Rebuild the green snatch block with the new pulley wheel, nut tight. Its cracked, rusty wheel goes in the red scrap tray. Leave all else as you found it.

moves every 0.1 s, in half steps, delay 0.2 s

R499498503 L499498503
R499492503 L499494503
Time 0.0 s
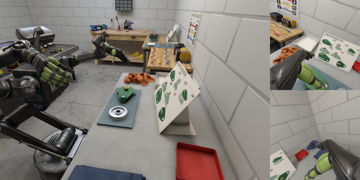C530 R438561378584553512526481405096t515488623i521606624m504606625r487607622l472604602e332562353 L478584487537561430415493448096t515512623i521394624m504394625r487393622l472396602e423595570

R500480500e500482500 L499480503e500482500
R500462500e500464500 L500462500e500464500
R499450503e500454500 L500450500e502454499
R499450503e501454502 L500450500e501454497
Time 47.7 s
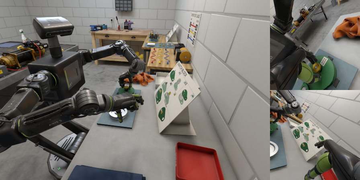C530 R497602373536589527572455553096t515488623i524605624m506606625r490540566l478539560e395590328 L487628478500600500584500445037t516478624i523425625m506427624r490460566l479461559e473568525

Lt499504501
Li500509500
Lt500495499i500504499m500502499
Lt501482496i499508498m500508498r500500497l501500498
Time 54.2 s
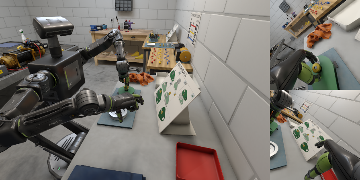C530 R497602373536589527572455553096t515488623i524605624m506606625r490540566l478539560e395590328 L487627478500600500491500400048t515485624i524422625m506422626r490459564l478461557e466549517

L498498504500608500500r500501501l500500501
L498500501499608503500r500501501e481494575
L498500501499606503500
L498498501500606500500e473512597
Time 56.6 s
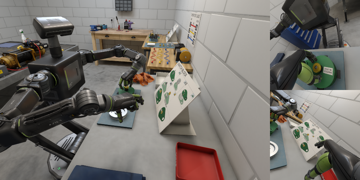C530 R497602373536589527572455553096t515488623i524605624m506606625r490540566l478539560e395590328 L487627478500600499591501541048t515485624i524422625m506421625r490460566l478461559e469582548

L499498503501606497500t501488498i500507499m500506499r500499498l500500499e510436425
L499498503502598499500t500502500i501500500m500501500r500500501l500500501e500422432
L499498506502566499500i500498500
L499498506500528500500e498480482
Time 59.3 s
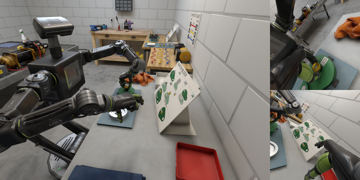C530 R497602373536589527572455553096t515488623i524605624m506606625r490540566l478539560e395590328 L487628478500600500588500453027t515474624i524431625m506431624r491460562l480461556e473569526

L497498502500410500500t501486496r499499497l500499498e485500559
L498498501500410500500l500499498
L498498501500410500500e474494568
L498498501500412500500
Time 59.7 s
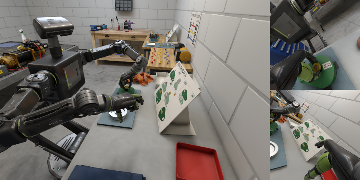C530 R497602373536589527572455553096t515488623i524605624m506606625r490540566l478539560e395590328 L487627478500600500599500511027t515474624i524432625m507432625r490460559l479460553e471570537

L498498501499416498500t502485496m499505498r500499499l500499499e464490567
L498498501499420498500
L498498501498424501500
L498498501498428501500r500498499e463484547
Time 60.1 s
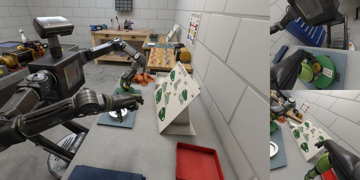C530 R497602373536589527572455553096t515488623i524605624m506606625r490540566l478539560e395590328 L487627478500600501572499569027t515474624i524432625m506432625r490459557l479459552e464568551

L497498499499432498500
L497498499501436497500
L500498500500438500500e472488527
L500498500500442500500
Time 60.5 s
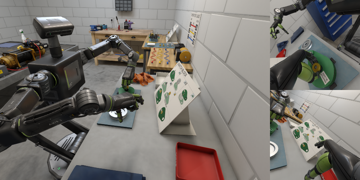C530 R497602373536589527572455553096t515488623i524605624m506606625r490540566l478539560e395590328 L487627478500600500526500597027t515474624i523432625m506432624r490457556l478459551e456565562

L500498500500444500500e479486515
L498498501500446500500e482492513
L498498501500448500500e487496510
L500500500500448500500e494498506
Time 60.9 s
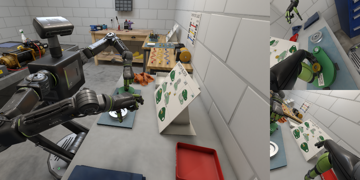C530 R497602373536589527572455553096t515488623i524605624m506606625r490540566l478539560e395590328 L487627478500600500488500599026t515474624i523432625m506432624r490457556l478459551e450561567

L500498500500448500500e499502503
L500498500500446500500
L500500500502446499500
L500498500502446499500
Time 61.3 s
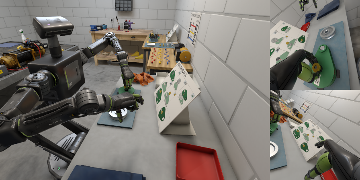C530 R497602373536589527572455553096t515488623i524605624m506606625r490540566l478539560e395590328 L486627478500600500447500585026t514474624i523432625m506432624r490457556l478459551e449561568

L501498502500444500500
L501500502500442500500
L501500502500438500500
L501498502500436500500
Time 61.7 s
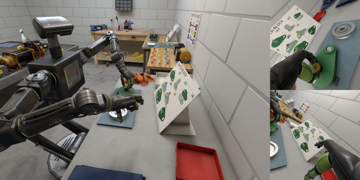C530 R497602373536589527572455553096t515488623i524605624m506606625r490540566l478539560e395590328 L486627478500600500418500557026t514474624i523432625m506432624r490457556l478459551e450558565

L501498502500432500500e528470435
L501500502502428499500
L501498502503424501500
L501498502501420502500e525478416
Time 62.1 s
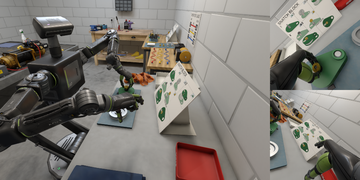C530 R497602373536589527572455553096t515488623i524605624m506606625r490540566l478539560e395590328 L486627478500600499401500514026t515474624i523432625m506432624r490457556l478459551e456553555

L502498503500414500500
L500498504500412500500
L500498504500410500500e516492424
L500498504501408502500e509488424
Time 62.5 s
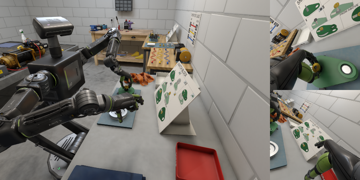C530 R497602373536589527572455553096t515488623i524605624m506606625r490540566l478539560e395590328 L486627478500600500410500457027t514474624i523433625m506432624r490457556l478459551e462549537

L499498503501406502500
L499498503500410500500
L499498503500418500500
L498498504501432502500
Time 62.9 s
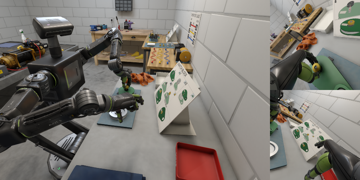C530 R497602373536589527572455553096t515488623i524605624m506606625r490540566l478539560e395590328 L487627478500600500457500410027t515474624i523432625m506432624r490457556l478459551e465548523

L498498504501462502500
hold
L498498504498498501500
hold
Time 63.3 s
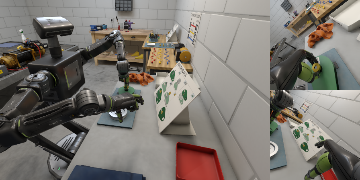C530 R497602373536589527572455553096t515488623i524605624m506606625r490540566l478539560e395590328 L487627478500600501502501400027t515474624i523432625m506432624r490457556l478459551e467551518

L499496503
L499490503
L498486504e493488497
hold
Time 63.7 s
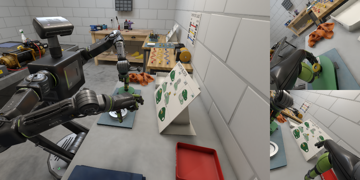C530 R497602373536589527572455553096t515488623i524605624m506606625r490540566l478539560e395590328 L487627478500600500503500400027t515474624i523432625m506432624r490457556l478459551e467551518

hold
hold
L499488503
L499476503e487478494
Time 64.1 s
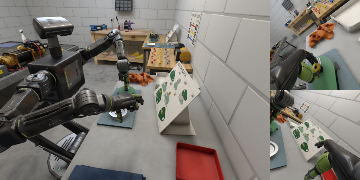C530 R497602373536589527572455553096t515488623i524605624m506606625r490540566l478539560e395590328 L487626478500600500503500400027t515474624i523432625m506432624r490457556l478459551e466549518

L499466503e480466491
L496464500e482470494
L497464502
L498470501
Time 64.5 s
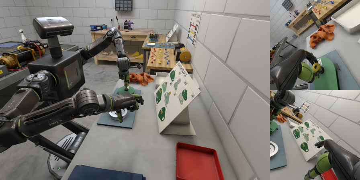C530 R497602373536589527572455553096t515488623i524605624m506606625r490540566l478539560e395590328 L487621478500600500503500400027t515473624i523432625m506431624r490457556l478459551e463545517

hold
L499494503
hold
hold
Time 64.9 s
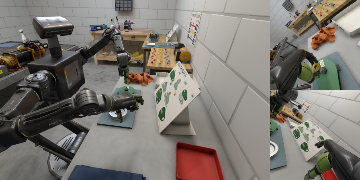C530 R497602373536589527572455553096t515488623i524605624m506606625r490540566l478539560e395590328 L487616478500600500503500400027t515473624i523432625m506431624r490457556l478459551e461542518

hold
L502500487500514500500
L505504471500528500500
L509506461500536500500
L511504460500538500500
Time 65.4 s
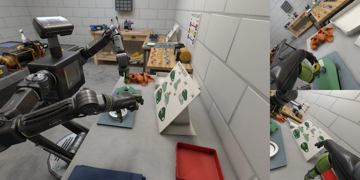C530 R497602373536589527572455553096t515488623i524605624m506606625r490540566l478539560e395590328 L487616476500600500496500400027t515473624i523432625m506431624r490457556l478459551e462542517

L509504461499538498500
L507506462499536498500
L508506464500536500500
L509504461500538500500
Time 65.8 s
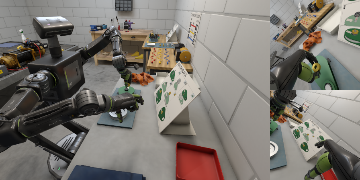C530 R497602373536589527572455553096t515488623i524605624m506606625r490540566l478539560e395590328 L490618467500600500468500405027t515473624i523432625m506431624r490457556l478459551e462543512

L509504461499538498500e497500480
L509506461497536499500e497500480
L509504461500536500500
L510504463500536500500
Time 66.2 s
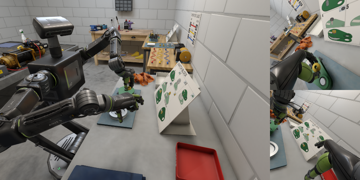C530 R497602373536589527572455553096t515488623i524605624m506606625r490540566l478539560e395590328 L492619458500600500443500418027t515473624i523432625m506431624r490457556l478459551e463544507

L510506463500538500500
L509506461497538499500
L507504462497536499500
L507504462500536500500
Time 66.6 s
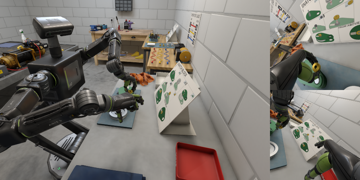C530 R497602373536589527572455553096t515488623i524605624m506606625r490540566l478539560e395590328 L494621450500600501423500437027t515473624i523432625m506431624r490457556l478459551e463546504

L510506463500538500500
L508508464499538498500
L507516470497536499500e505510497
L504530476498536501500
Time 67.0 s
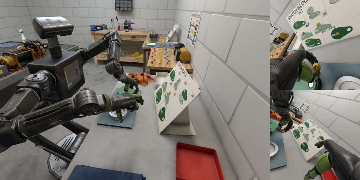C530 R497602373536589527572455553096t515488623i524605624m506606625r490540566l478539560e395590328 L496622442500600501410500457027t515473624i523432625m506431624r490457556l478459551e464548503

L502548487500536500500
L501558497499536498500
L499552503499526498500e519536516
L498538504500516500500e520540513
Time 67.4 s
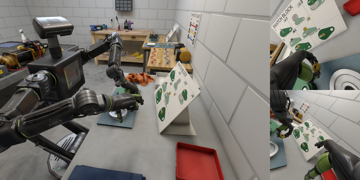C530 R497602373536589527572455553096t515488623i524605624m506606625r490540566l478539560e395590328 L498631436500600500401500487027t515473624i523432625m506431624r490457556l478459551e466552503

L497526502t501486497i499507498m501506498l500499500e514532508
L498518501e507518500
L498510501e502508496
hold
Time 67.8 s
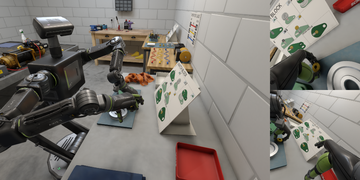C530 R497602373536589527572455553096t515488623i524605624m506606625r490540566l478539560e395590328 L498639436500600501400500497026t515473624i523432625m506431624r490457556l478458551e470559506

L499504503498500501500
hold
L498504504500500500500
Lt503481494i499509498m499509497
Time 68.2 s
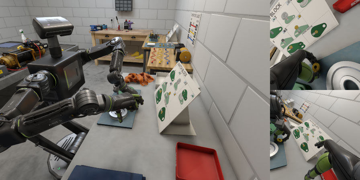C530 R497602373536589527572455553096t515488623i524605624m506606625r490540566l478539560e395590328 L498640436500600499400500497027t514474624i523432625m507431624r490457556l478458551e470560506

L498502504t505465486i498517495m499516494r500501501l501501501
L499500503t504466487i498516495
Lt501489498i499505499m500505499r500499500l500499500
Lt500502500i500499500m501498500r500499499l500499499
